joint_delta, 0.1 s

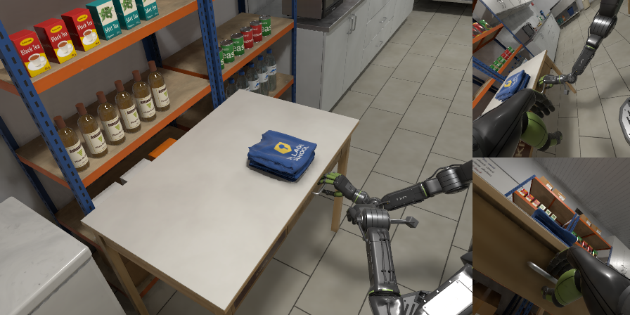R joints 26 16 -52 56 -104 -49 141, 632 -151 731, 91 -1 -42, 42 0 91, 30, tips 15 24 124, 21 69 126, 4 69 125, -13 70 121, -27 72 109. L joints 55 63 -57 132 77 -59 2, 371 132 913, 5 -7 -100, -47 88 -9, 40, tips 14 -20 125, 21 -75 125, 4 -74 125, -13 -75 122, -28 -77 110. Torso joints 375. Base. Camera 206 924 1872, 49 -59 -64, -82 -57 -10

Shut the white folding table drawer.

R499501501504501501498501t500500500i500500500m500500500r500500500l500500500 L500500500500500500500501t500500500i500500500m500500500r500500500l500500500 B500500500
